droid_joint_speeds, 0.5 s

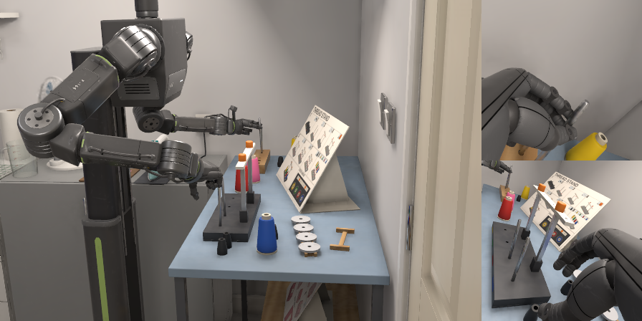R joints -49 46 27 121 111 -65 -62, 247 -274 1034, -10 45 -89, 57 76 32, 40, tips 13 13 105, 20 65 106, 5 66 105, -8 34 55, -18 33 50. L joints -33 16 41 96 -50 -15 168, 291 634 1011, 94 24 -24, 25 -97 1, 3, tips 12 -32 105, 20 -47 105, 5 -48 105, -9 -35 48, -18 -34 44. Torso joints 913. Base. Camera 522 -1547 1449, -14 96 -25, 99 13 -3

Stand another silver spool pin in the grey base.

[0.00, 0.00, 0.00, 0.00, 0.00, 0.00, 0.00, 0.50, 0.000, 0.000, 0.000, 0.000, 0.000, 0.000, 0.000, 0.000, 0.000, 0.000, 0.000, 0.000, 0.000, 0.000, 0.000, -0.14, -0.10, -0.07, 0.30, 0.15, -0.04, -0.19, 1.00, 0.000, 0.000, 0.000, 0.000, 0.000, 0.000, 0.000, 0.000, 0.000, 0.000, 0.000, 0.000, 0.000, 0.000, 0.000, 0.001, 0.000, 0.000, 0.000]
